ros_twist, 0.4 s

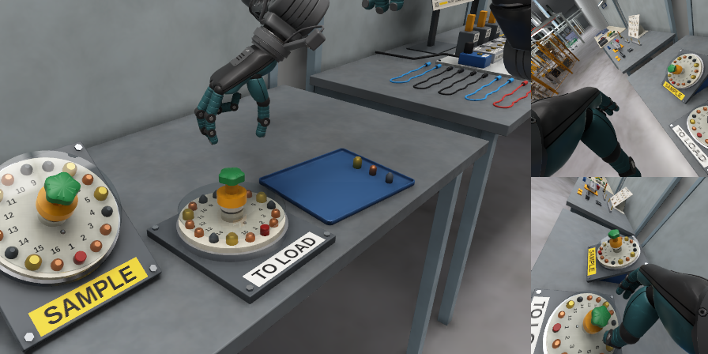R 523 -157 199, 1 0 -100, 86 -50 1, 66, tips 15 6 124, 23 87 126, 6 87 125, -10 40 66. L 499 94 436, 0 0 -100, -100 0 0, 96, tips 15 12 123, 21 -106 124, 4 -106 125, -13 -107 122. Base. Camera 1038 378 507, -65 -60 -47, -68 73 1

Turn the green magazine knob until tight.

right_twist: {linear: {x: -0.133, y: 0.014, z: 0.076}, angular: {x: 0.00, y: 0.00, z: 0.00}}
right_gripper: {position: 0.066}
right_thumb: {thumb_x: 0.000, thumb_y: 0.000, thumb_z: 0.000}
right_index: {index_x: 0.000, index_y: 0.000, index_z: 0.000}
right_middle: {middle_x: 0.000, middle_y: 0.000, middle_z: 0.000}
right_ring: {ring_x: 0.000, ring_y: 0.000, ring_z: 0.000}
left_twist: {linear: {x: 0.000, y: 0.000, z: 0.000}, angular: {x: 0.00, y: 0.00, z: 0.00}}
left_gripper: {position: 0.096}
left_thumb: {thumb_x: 0.000, thumb_y: 0.000, thumb_z: 0.000}
left_index: {index_x: 0.000, index_y: 0.000, index_z: 0.000}
left_middle: {middle_x: 0.000, middle_y: 0.000, middle_z: 0.000}
left_ring: {ring_x: 0.000, ring_y: 0.000, ring_z: 0.000}
cmd_vel: {linear: {x: 0.000, y: 0.000}, angular: {z: 0.000}}
